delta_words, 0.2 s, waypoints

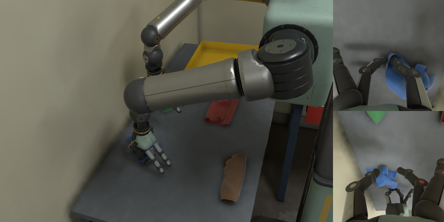R -100 865 1164, -1 100 0, 94 1 -35, 40, tips 0 -30 145, 23 102 129, 0 28 147, -23 102 129. L -155 978 973, -3 100 2, -80 -4 60, 1, tips 0 10 145, 23 -103 129, 0 -9 147, -23 -101 130. Base. Camera 998, -4 61 79, 100 7 0

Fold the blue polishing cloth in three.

Rt500500500i500500500m500500500r500500500 L left 1 away 1 close 1t500494500i500500501m500507500r500498499 B500500500
